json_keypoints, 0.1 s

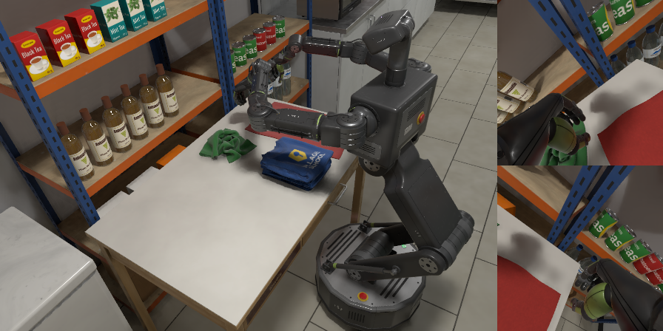R 689 -144 960, -1 0 -100, 99 16 -1, 22, tips 15 29 124, 21 65 125, 4 66 126, -13 66 122, -28 68 110. L 650 97 966, 0 0 -100, -99 -17 0, 22, tips 15 -28 124, 21 -65 126, 4 -66 126, -13 -66 122, -28 -68 109. Base. Camera -492 1122 1872, 58 -50 -64, -71 -70 -10
{"right": {"points": [690.2, -144.3, 1079.9, 668.7, -147.7, 960.0, 710.0, -140.8, 959.7], "thumb": [14.8, 28.6, 124.2], "index": [20.8, 65.4, 125.4], "middle": [4.4, 65.5, 125.8], "ring": [-12.6, 65.7, 121.6], "little": [-27.5, 67.8, 109.6]}, "left": {"points": [649.8, 97.2, 1086.3, 629.4, 93.3, 966.3, 670.9, 100.3, 966.3], "thumb": [14.9, -28.3, 124.5], "index": [21.0, -65.0, 125.8], "middle": [4.4, -65.6, 125.7], "ring": [-12.7, -65.9, 121.8], "little": [-27.7, -67.9, 109.5]}, "base": [0.0, 0.0, 0.000]}

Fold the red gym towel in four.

{"right": {"points": [691.1, -144.2, 1073.0, 668.6, -147.7, 953.2, 711.7, -140.6, 952.9], "thumb": [14.6, 28.3, 124.3], "index": [20.8, 66.4, 125.4], "middle": [4.4, 66.5, 124.8], "ring": [-12.6, 66.7, 121.6], "little": [-27.5, 68.8, 109.6]}, "left": {"points": [650.1, 97.8, 1079.6, 628.7, 93.8, 959.5, 671.9, 101.0, 959.6], "thumb": [14.9, -28.1, 124.5], "index": [21.0, -66.1, 125.8], "middle": [4.4, -66.6, 125.7], "ring": [-12.7, -66.9, 121.8], "little": [-27.7, -68.1, 109.5]}, "base": [-0.3, 0.1, 0.000]}
